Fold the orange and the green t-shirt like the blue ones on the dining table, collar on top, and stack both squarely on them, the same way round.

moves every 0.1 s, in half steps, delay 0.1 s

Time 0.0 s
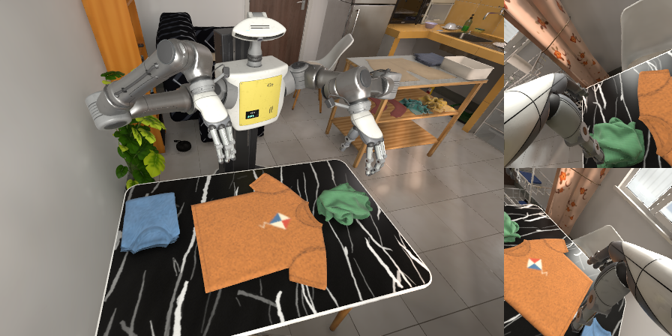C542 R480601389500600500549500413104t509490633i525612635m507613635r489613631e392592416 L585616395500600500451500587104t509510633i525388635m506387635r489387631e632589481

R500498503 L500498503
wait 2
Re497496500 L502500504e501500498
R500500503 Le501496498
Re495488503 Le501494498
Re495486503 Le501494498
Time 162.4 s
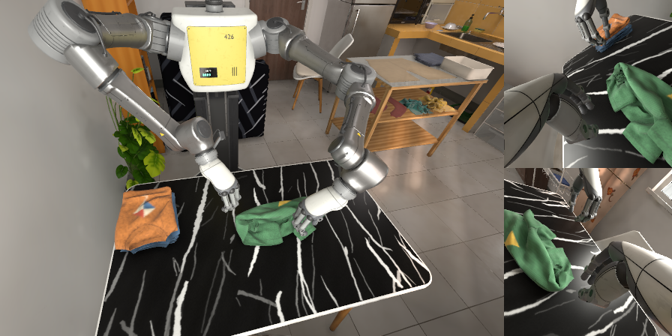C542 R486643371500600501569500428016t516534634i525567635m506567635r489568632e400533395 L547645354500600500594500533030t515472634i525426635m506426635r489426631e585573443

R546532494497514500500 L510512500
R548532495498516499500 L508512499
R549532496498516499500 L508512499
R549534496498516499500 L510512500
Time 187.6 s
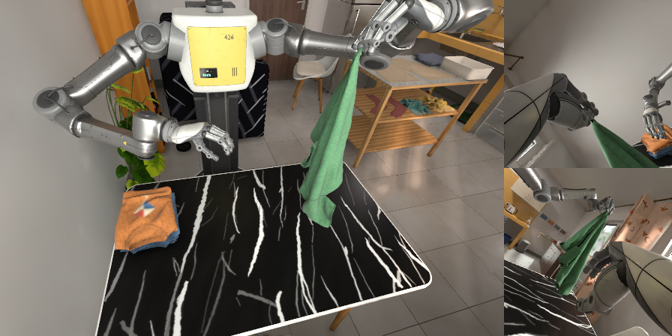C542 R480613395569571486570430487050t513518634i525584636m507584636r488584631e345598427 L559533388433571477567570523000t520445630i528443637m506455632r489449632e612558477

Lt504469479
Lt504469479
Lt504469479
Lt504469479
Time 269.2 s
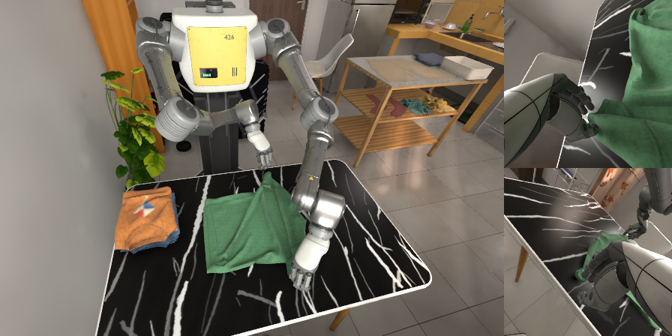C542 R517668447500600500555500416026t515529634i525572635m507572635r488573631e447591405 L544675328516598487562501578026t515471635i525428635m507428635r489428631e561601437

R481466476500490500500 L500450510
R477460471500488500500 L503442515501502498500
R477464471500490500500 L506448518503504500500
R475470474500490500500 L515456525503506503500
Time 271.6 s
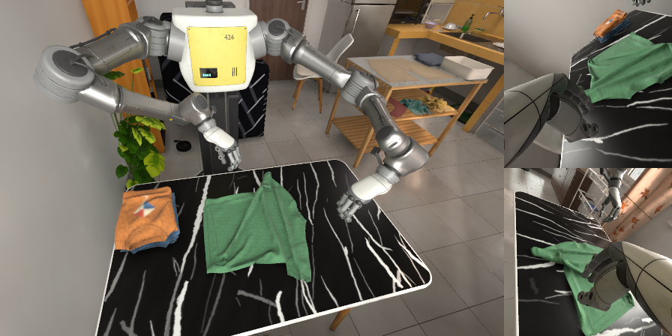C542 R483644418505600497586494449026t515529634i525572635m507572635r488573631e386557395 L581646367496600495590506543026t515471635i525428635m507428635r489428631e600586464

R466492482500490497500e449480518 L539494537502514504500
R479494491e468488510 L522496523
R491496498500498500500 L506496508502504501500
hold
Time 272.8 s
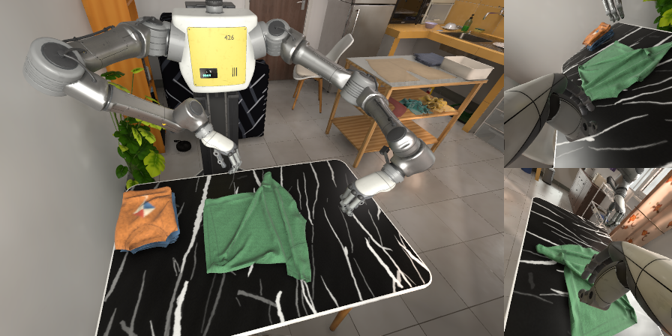C542 R484645414507600497594493467022t516533634i525570635m507571635r489571631e383553396 L585647373493600497595507531022t516467634i525430635m507429635r489429631e600587464

R546508504500480500500t502520494i499489497m500494498e554488487 L464508491500504497500
R544510503500482500500t499494501i500502501m500501500e554492490 L464508491500504497500
R546510501500482503500i501506502m500503501e555500493 L464510491501504498500
R548508501500480503500e556498494 L464510491501502498500
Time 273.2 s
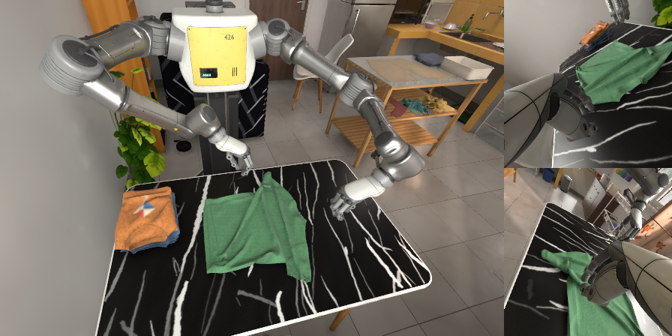C542 R494648414505600498598495481012t517540632i524566635m507568634r489571631e396551393 L577650370495600498596505528023t515469634i525429635m507429635r489429631e598588461

R547508502500480500500e555496496 L464510491500502497500
R544510503500482500500 L464508491500504497500
R544510503499482502500 L464508491500504497500
R546508501499482502500 L465508489500504497500
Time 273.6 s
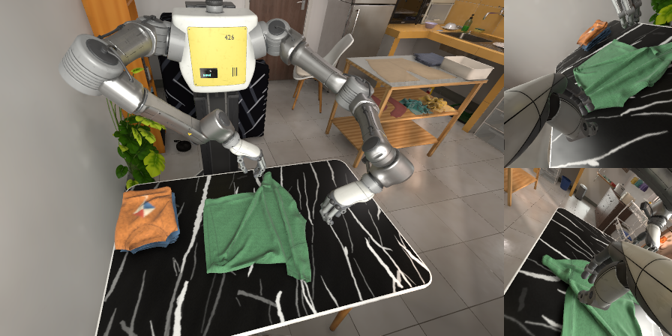C542 R505650415504600499600496496023t515531634i525570636m507570635r489571631e408550392 L570652368496600499597504525023t515469634i525429635m507429635r489429631e595589458

R547508502502480501500 L465508489501504498500
R547510502502480501500 L464508491501504498500
R544510503499482502500 L464510491500504497500
R544508503499482502500 L464510491500504497500
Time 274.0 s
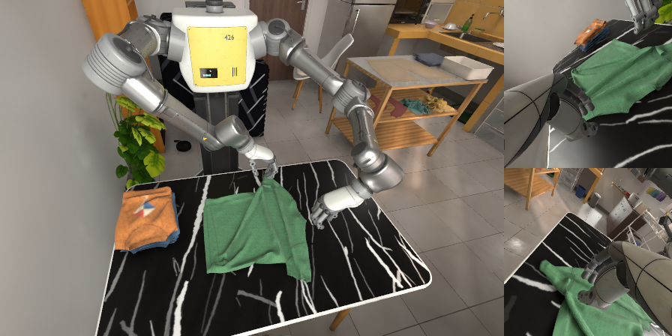C542 R515653415502600500599498511023t515531634i525570636m507570635r489571631e421549393 L562655365498600500597502522023t515469634i525429635m507429635r489429631e591591454

R546510504500482500500 L464508491500502497500
R544512503500482500500 L464510491500502497500
R542516503499482502500 L466514491500504497500
R536524504499484502500 L468520492501504498500
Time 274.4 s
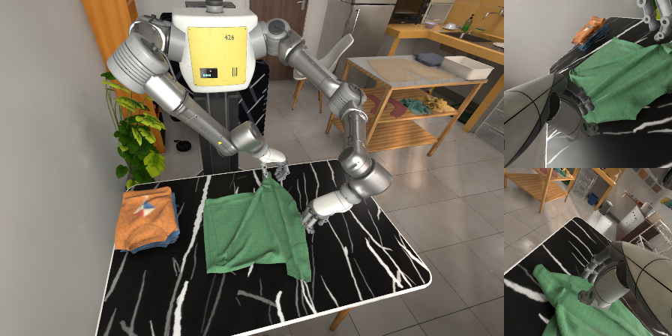C542 R525655415501600500597499525023t515531634i525570636m507570635r489571631e434549395 L555658363500600500598500520023t515469634i525429635m507429635r489429631e587593451

R527534504500488500500 L472526493500504500500
R525538505501488498500 L472530493e468508476
R525540505500488497500 L474532494498502499500
R522540505498490499500 L477532497498502499500
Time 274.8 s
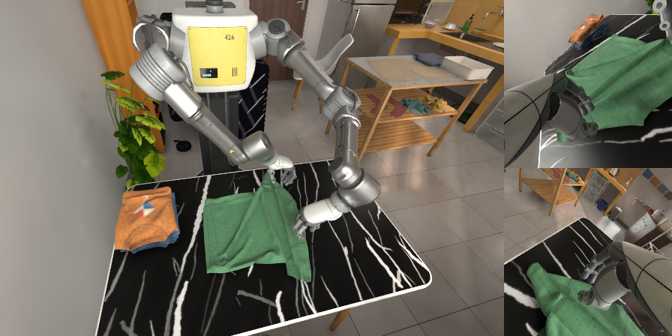C542 R532663416500600501594500535023t515531634i525570636m507570635r489571631e444554398 L550664360500600500598500518023t515469634i525429635m507429635r489429631e581595447

R515542504500492500500 L483536499500502500500
R509544502 L490540500
R502542501 L493540502
R496526502498500499500 L497524503
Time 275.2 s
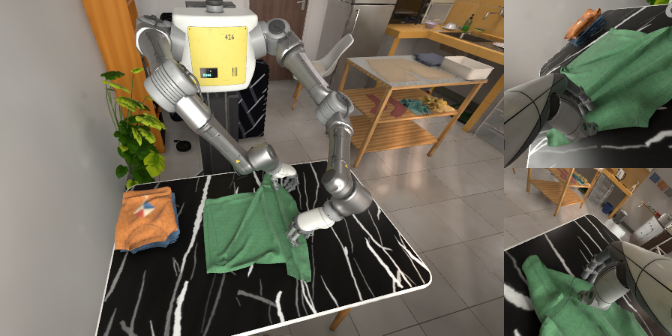C542 R536673416500600501592500539023t515531634i525570636m507570635r489571631e449563400 L547673360500600500599500517023t515469634i525429635m507429635r489429631e575598444

L497506503
hold
hold
R499498502
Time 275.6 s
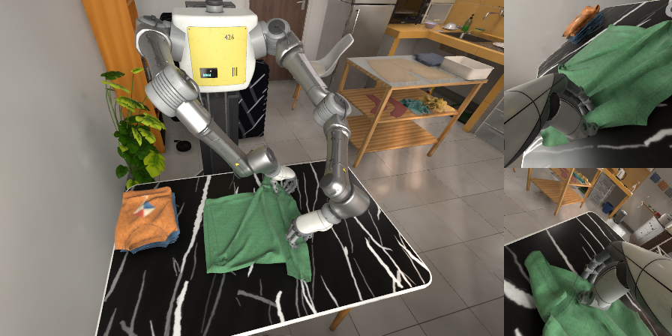C542 R535675416500600500592500539023t515531634i525570636m507570635r489571631e449567400 L547676360500600500599500517023t515469634i525429635m507429635r489429631e573600444

hold
L497496500
hold
L499496502
hold
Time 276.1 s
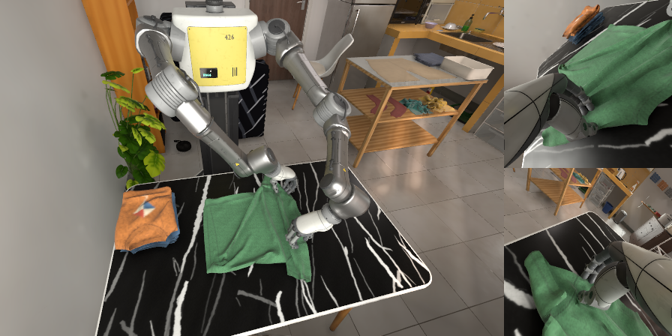C542 R535675416500600500592500539023t515531634i525570636m507570635r489571631e449567400 L547676360500600500599500517023t515469634i525429635m507429635r489429631e573600444

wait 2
L497498503
R499500502 L497500503
R499502502 L497502503
L497504503
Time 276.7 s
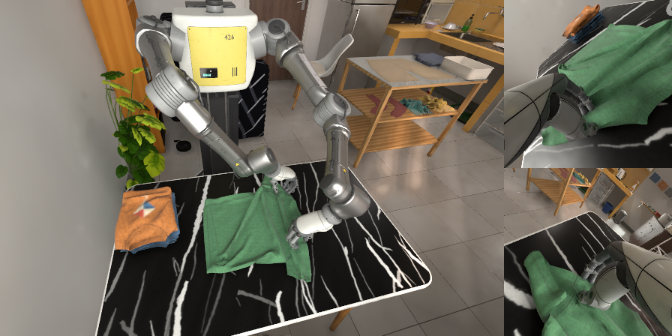C542 R536676416500600500592500539023t515531634i525570636m507570635r489571631e449567400 L547676360500600500599500517023t515469634i525429635m507429635r489429631e573600444

L496504502
R496500502 L496502502
L497502503
R497500500 Lm500500501
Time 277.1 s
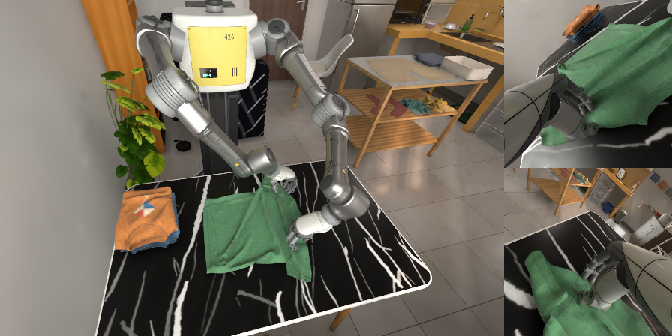C542 R535676416500600500592500539023t515531634i525570636m507570635r489571631e449567400 L547677359500600500599500517023t515469634i525430635m507430635r489429631e572600443

R500500500
R499502502
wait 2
Lt500500499
L497504503
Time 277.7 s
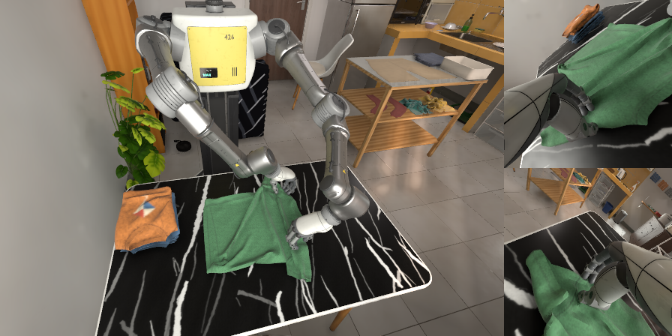C542 R535677416500600500592500539023t515531634i525570636m507570635r489571631e449568400 L547677359500600500599500517023t515469634i525430635m507430635r489429631e572600443

R499502502
L500502503t500499500m500499501
Lt499500500r500501500
Lt500495499i500503499m500502499r500505500
R497502500 Lt501489498i499506499m500504499r500506500
L497504503t501489498i499506499
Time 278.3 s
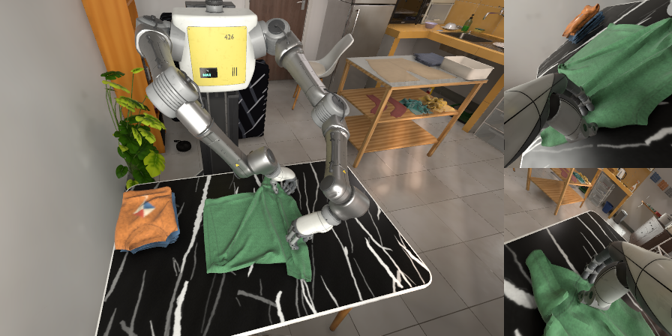C542 R535677416500600500592500539023t515531634i525570636m507570635r489571631e449568400 L547677359500600500599500517021t516468634i525431635m507431635r489431631e572600443

Lt500494498r500503500
Lt499499500m500501500r500503500
Lt499503501i501500500
Lt499504502i501499501m500500501
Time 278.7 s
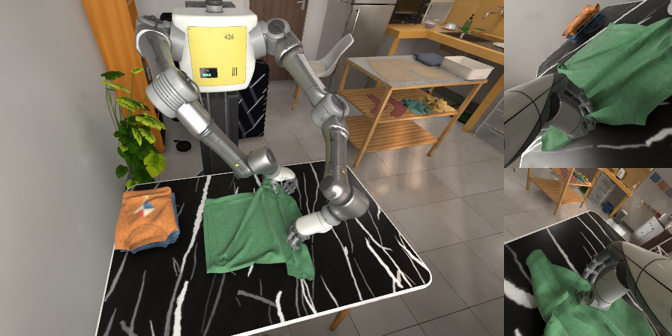C542 R535677416500600500592500539023t515531634i525570636m507570635r489571631e449568400 L547677359500600500599500517007t517459632i524436634m506435634r489436632e571600443

Lt499504501r500501500
Lm500500501r500502500
Rt500501500i500499499 Lt499500500i500500501m500501500
Rt501505500i500495500m500496500r500496500 Lt501487496i499506498m500504499
R499504502m500495500 Lt503472488i498515494m500508497
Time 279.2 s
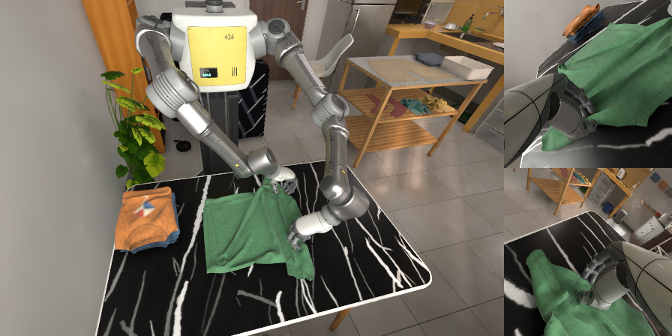C542 R535677416500600500592500539022t515531634i525569635m507570635r489571631e449568400 L547677359500600500599500517010t516463633i524437635m507436635r489439632e572600443

Rt501505500i500496500m500495500r500495500 Lt505463480i497521490m499512495r500501500
R499502502t501505500i500494500m500495500r500495500 Lt504468482
Rt501505500m500495500r500495500 Lt504468482i499520491r500501500
Rt501505500i500494500m500495500r500495500 Lt504468482i502521491m500508497r500502500
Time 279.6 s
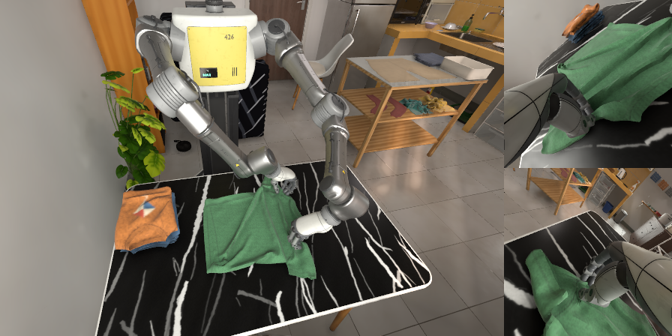C542 R536677416500600500592500539011t516536635i525563636m507563635r489564631e449568400 L547677359500600500599500517000t518454631i519439633m506442633r489440631e572600443

Rt501506500i500494500m500495500r500495500 L499502502t504467481i502522490
Rt501507500i500494500m500495500r500495500 Lt504467481m500508496r500502500
Rt501508499i500493499m500495500r500495500 Lt504467481i501524490m500509496r500502500
Rt501503499i499494498m500494500r500495500 Lt504467481m500511495
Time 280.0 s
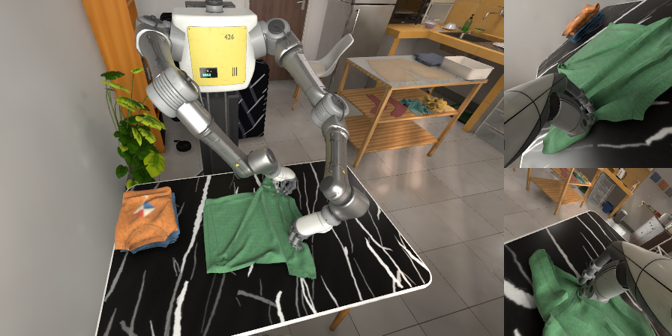C542 R535676416500600500592500539002t517539636i526557636m507557636r489558631e449568400 L547677359500600500599500517000t518452631i525439634m505441634r489442631e571600443

Rm500494500r500495500 Lt504467481i496524489
Rt502518494i497491496m500496497r500496500 L499504504t504466480i497525488m500511495r500502500
Rt504535485i495483492m499493494 Lt504466480
Rt507548473i493475487m499489492 Lt504466480
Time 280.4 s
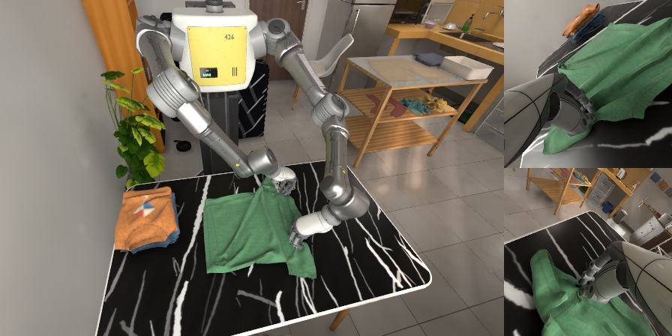C542 R536676416500600500592500539000t517539635i525554635m507554636r489553632e449568400 L547677359500600500599500517000t518452631i525439635m506443634r489444632e571600443

Rt507547473i492474487 L499502504t504466480m500511494
Rt507546473i491475487 Lt504466480i496526488r500501500
Rt507546473i491474486m496487493 Lt504466480m500512494
Rt507546473 L499504504t504466479m499512494
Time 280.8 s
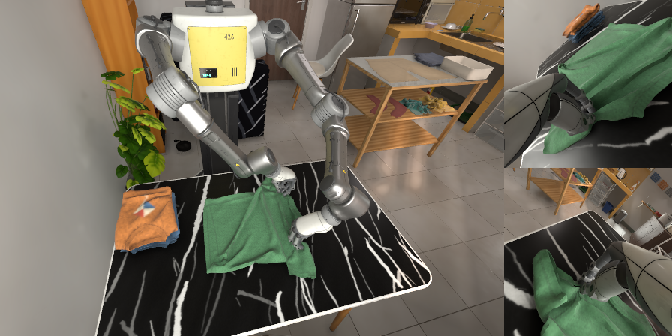C542 R536677416500600500592500539000t517543635i526553635m509554635r489552632e449568400 L547677359500600500599500517000t518452631i524439635m507443634r489446632e572600443

Rt507546473 Lt504465479
Rt507546473 Lt504465479i496527487r500501500
Rt507546473 Lt504465479m500511494
Rt507546473 Lt504465479m500511494
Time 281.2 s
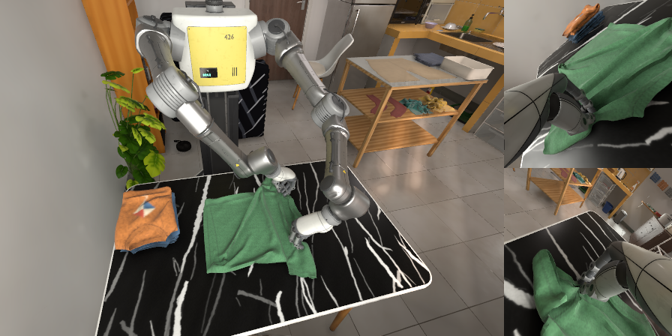C542 R536677416500600500592500539000t517543635i526553635m509554635r489552632e449568400 L547677359500600500599500517000t518452631i524439635m505444634r489446632e572600443

Rt507546473 L497504503t505465479i496527487
Rt507546473 Lt505465479
Rt507546473 Lt505465479
R496502502t507546473 Lt505465479
Rt507546473 Lt505465479
Rt507546473 Lt505465479
Rt507546473 Lt505465479
Rt507546473 Lt505465479
Rt507546473 Lt505465479
Rt507546473 Lt505465479
Rt507546473 Lt505465479
R497498500t507546473 L498498506t505465479
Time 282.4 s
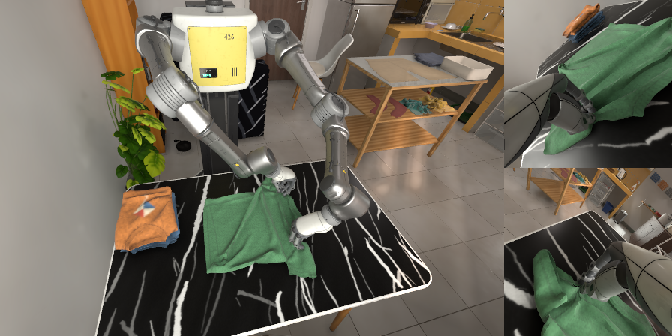C542 R535676416500600500592500539000t517543635i526553635m509554635r489552632e449568400 L547677359500600500599500517000t518451632i525439636m506444634r489447632e571600443

R497484500t507546473 L499484507t505465479
R496470502t507546473 L498470506t505465478m500512494r500501500
R492462501t507546473 L493460502t505465478
R488462498t507546473 L490460502499500502500t505465478i495528486
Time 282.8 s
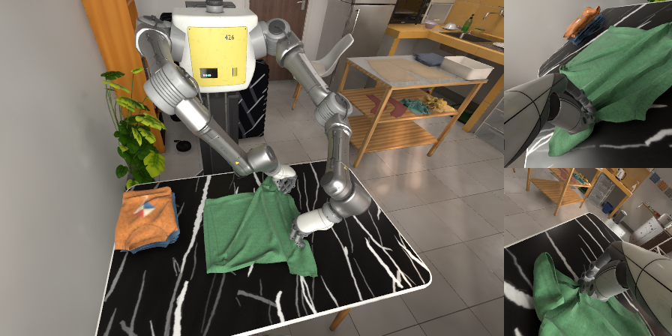C542 R535673416500600500592500539000t517543635i526553636m509555635r489552632e448565400 L547673360500600500599500517000t518451632i525439636m507444635r489447632e574599444

R487464500500502500500t507546473 L487462500499498504500t505465478
R487464497t507546473 L488464498t505465478
R487464497t507546473m496486493 L490462497499498504500t505465478
R484464497502502501500t507546473 L488462498499496504500t505465478
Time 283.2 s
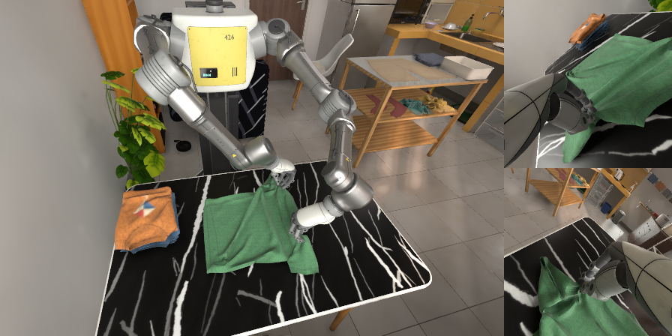C542 R533665415500600500592500538000t517544635i526554636m509555635r489552632e446557398 L545665359498600500598502518000t518451632i526439636m508444635r489448632e577597445

R484466497t507546472m496486492 L487464500499496504500t505465478
R486464499t507546473 L488464498499496504500t505465478
R486464499500502500500t507546473 L488464498499496504500t505465478
R486464499t506544473 L488464498499498504500t505465478
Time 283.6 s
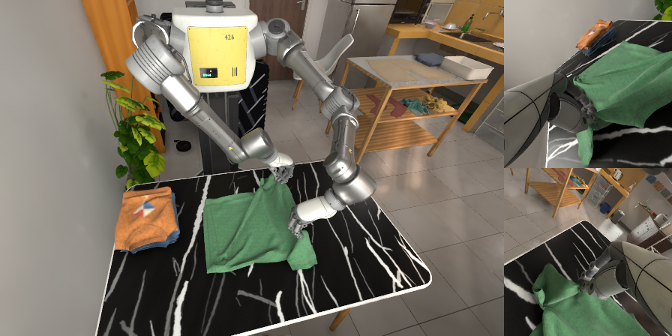C542 R530657414500600500593500537000t518546634i527555636m506547632r489552632e443550398 L543657358495600499598505521000t518451632i526439636m508444635r489448632e580595446

R484466497t506543473i490472485 L488464498499498504500t505465478e501484493
R488470498t506543473 L488470498t505465478
R493484499t506543473 L493482499500498503500t505465478
Rt506543473 Lt505465478
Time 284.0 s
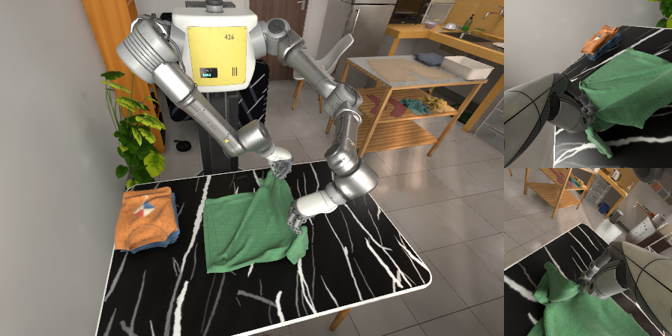C542 R528651413500600500593500537000t518547634i527555636m506547632r489552632e440543397 L540651357492600498597508522000t518451632i526439636m508444635r489448632e582592446

R497498500500502500500t506543473 Lt505465478
Rt506543473 Lt505465478
Rt506543473 Lt505465478
Rt506543473 Lt505465478
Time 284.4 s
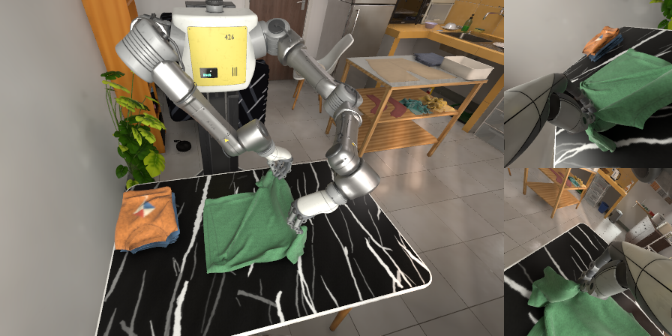C542 R528651413500600500593500536000t518547634i527555636m506547632r489552632e440542397 L541651357491600498597509523000t518451632i526439636m508444635r489448632e582592446

Rt506543473 Lt505465478
Rt506543473 Lt505465478
Rt506543473 Lt505465478
Rt506543473 Lt505465478
Rt506543473 Lt505465478
Rt506543473 Lt505465478
Rt506543473 Lt505465478
Rt506543473 Lt505465478
Rt506543473 Lt505465478
Rt506543473 L497498503498500499500t505465478
Rt506543473 Lt505465478
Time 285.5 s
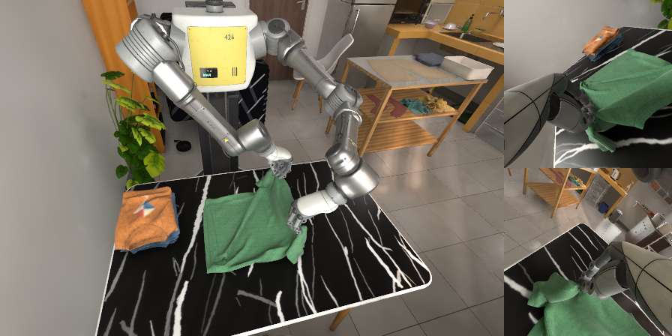C542 R528651413500600500593500536000t518547634i527555636m506547632r489552632e440542397 L540651357491600498597509523000t518451632i526439636m508444635r489448632e582592446

Rt506543473 Lt505465478
Rt506543473 L499496502t505465478
Rt506543473 Lt505465478
Rt506543473 Lt505465478
Rt506543473 Lt505465478
Rt506543473 Lt505465478
Rt506543473 Lt505465478
Rt506543473 Lt505465478
Rt506543473 Lt505465478
Rt506543473 Lt505465478
R487484500t506543473 L487484500500498500500t505465478
R473466496501500498500t506543473 L474466494500496500500t505465478
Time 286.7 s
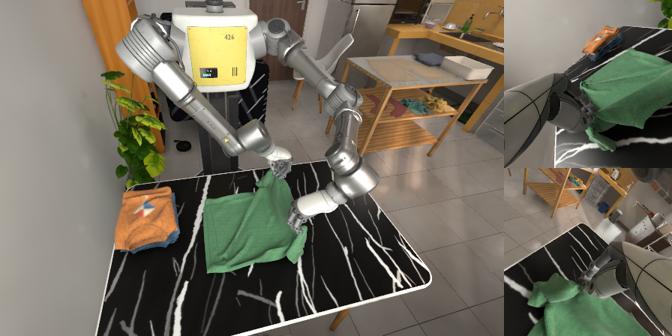C542 R528651413500600500593500536000t518547634i527555636m506547632r489552632e440542397 L541651357492600498597508523000t518451632i526439636m508444635r489448632e582592446

R465456492501502496500t506543473 L465454492500496500500t505465478
R462454492501502496500t506543473 L462452492500494500500t505465478
R464454491503500497500t506543473 L465452492500494500500t505465478
R465454492503500497500t506543473 L468452492500494500500t505464478
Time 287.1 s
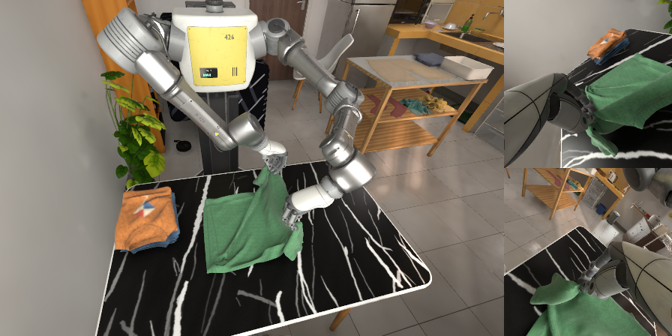C542 R521643412502600500594498535000t518547634i527555636m506547632r489552632e431536396 L534643355492600498596508526000t518451632i526439636m508444635r489448632e582589445

R465454492503502497500t506543473 L466454491500494500500t505464478
R464454491t506543473 L464454491t505465478
R464452491501502498500t506543473 L464452491498496499500t505465478e488474483
R465454492503502497500t506543473 L465452492498494499500t505465478
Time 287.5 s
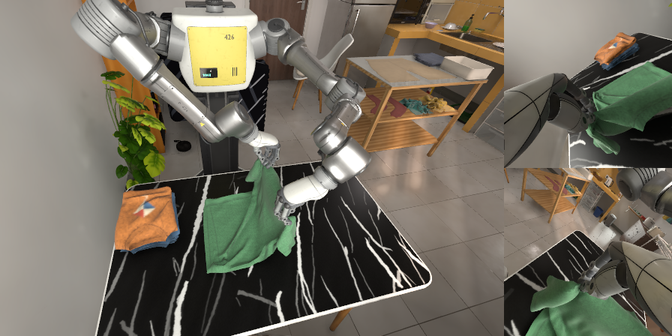C542 R514633409505600501594495534000t518547634i527555636m506547632r489552632e422528396 L527633353492600498595508530000t519451632i526439636m508444635r489448632e580585442

R465454492t506543473 L468452492499494502500t505465478
R465454492503500497500t506543473 L468454492499494502500t505465478
R465454492t506543473 L465454492500494500500t505465478
R464454491500502497500t506543473 L465454492500496500500t505465478
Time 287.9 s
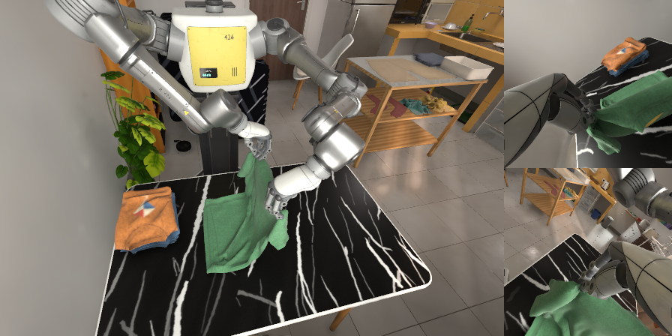C542 R507623408507600503594492533000t518547634i527555636m506547632r489552632e412521398 L520623350492600497594508534000t519451632i526439636m508444635r489448632e579580440

R464454494t506543473 L467452493t505465478
R467454493t506543473 L468452495t505465478
R468452495t506543473 L468450495t505465478
R468452495t506543473 L468452495t505465478
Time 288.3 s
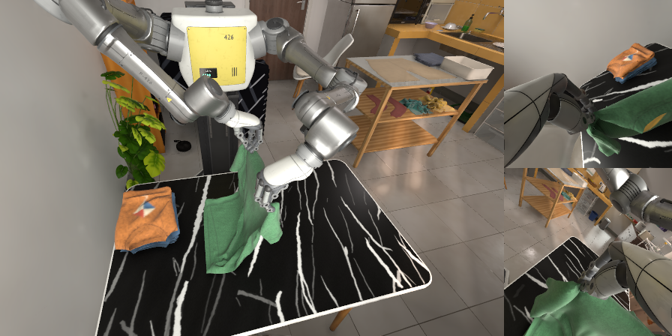C542 R500614406509600502594491533000t518547634i527555636m506547632r489552632e403513402 L514614349492600497593508536000t519451632i526439636m508444635r489448632e576575436

R468454495t506543473 L467452493t505465478
R468454495t506543473 L465452495t505465478
R468452495502500501500t506543473 L467452496t505465478e474466478
R468452495t506543473 L468452495t505465478
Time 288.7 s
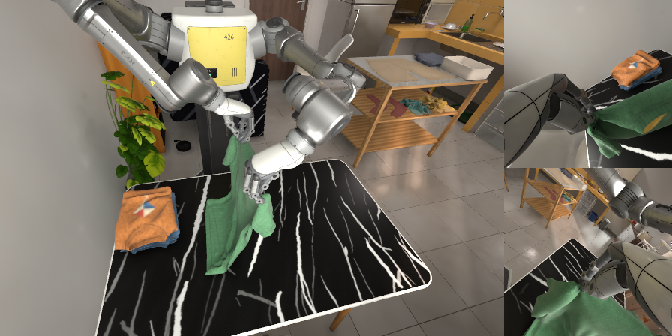C542 R493604404509600502594491533000t518547634i527555636m506547632r489552632e396505408 L507604347492600497593508536000t519451632i526439636m508444635r489448632e571570432

R468452495t506543473 L470452496t505465478
R468454495t506543473 L468452495t505465478
R468454495t506543473e472482521 L467452496t505465478
R468452495t506543473e468490517 L467452496t505465478
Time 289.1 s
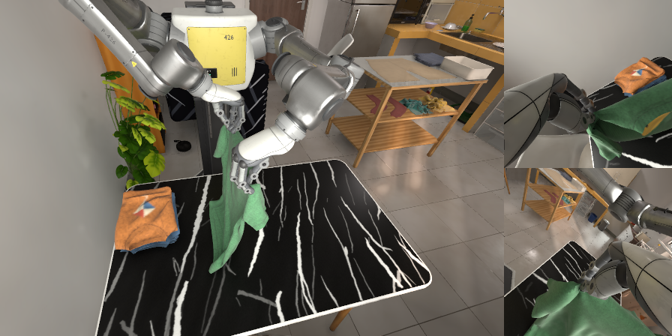C542 R485593402509600503594491533000t518547634i527555636m506547632r489552632e390497414 L499593345492600497593508535000t519451632i526439636m508444635r489448632e566563429

R467452493t506543474e465494518 L468452495t505465478
R465454495t506543474e466496516 L465454495t505465478
R465456495t506543473e465500515 L464456494t505465478
R464460494t506543473e461506512 L461456494t505465478
